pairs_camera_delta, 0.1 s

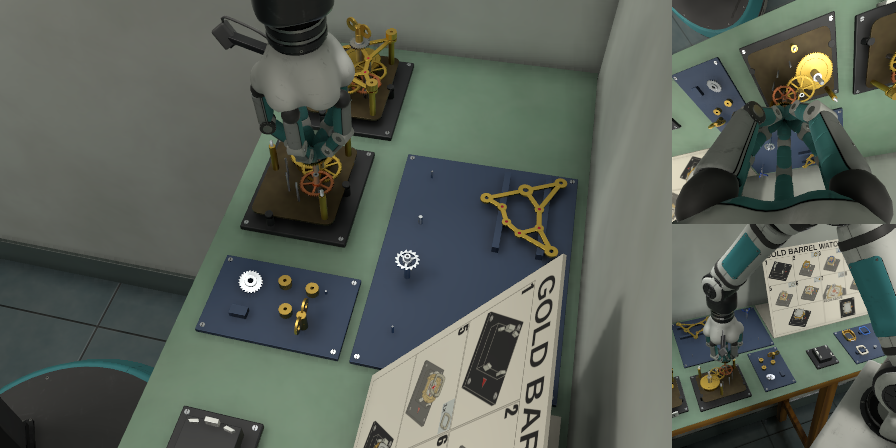R -28 -89 845, 7 62 78, 100 -8 -2, 3, tips 0 -9 146, 10 -3 145, 6 8 145, -5 8 144, -9 -3 146. Base. Camera 711, -6 -62 -78

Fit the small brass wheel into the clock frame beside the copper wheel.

position x=-21 y=+8 z=+0 rotation rx=-0.1 ry=-0.3 rz=+0.3 grip=-3 thumb thumb_x=+0 thumb_y=+4 thumb_z=-2 index index_x=-4 index_y=+1 index_z=-2 middle middle_x=-4 middle_y=-5 middle_z=-3 ring ring_x=+2 ring_y=-3 ring_z=-2 little little_x=+6 little_y=+1 little_z=-4 | base forward=+0 left=+0 turn_left=+0.0
